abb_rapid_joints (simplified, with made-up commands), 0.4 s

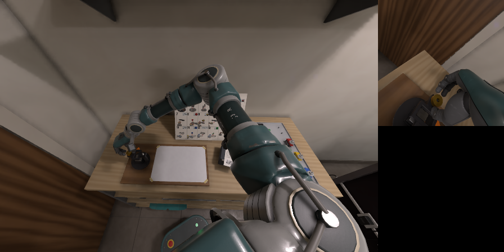R joints 91 21 -120 89 94 -24 -3, 541 78 127, 0 -1 -100, 37 93 -1, 29, tips 15 25 124, 24 69 125, 6 69 125, -10 41 66, -21 39 60. Torso joints 783. Base. Head -29 50. Camera 122 -39 700, 56 -31 -77, -49 -87 0
MoveAbsJ [91.3,20.9,-119.9,88.6,93.8,-24.0,-2.7], v10, fine, tool0;
g_MoveTo 29.5;
Set_thumb [15.5,24.8,124.4];
Set_index [24.1,69.1,125.4];
Set_middle [6.1,69.4,125.2];
Set_ring [-10.0,40.7,66.3];
Set_little [-21.4,38.9,59.7];
Set_torso [782.6];
Set_base [0.0,0.0,0.0];
Set_head [-29.0,49.9];

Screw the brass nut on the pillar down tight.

MoveAbsJ [75.8,20.2,-96.3,73.8,110.6,-51.2,-56.1], v300, fine, tool0;
g_MoveTo 29.8;
Set_thumb [15.7,24.4,124.4];
Set_middle [6.1,69.2,125.1];
Set_little [-21.2,38.9,59.9];
Set_torso [785.9];
Set_base [-0.1,0.0,0.0];
Set_head [-29.0,50.0];
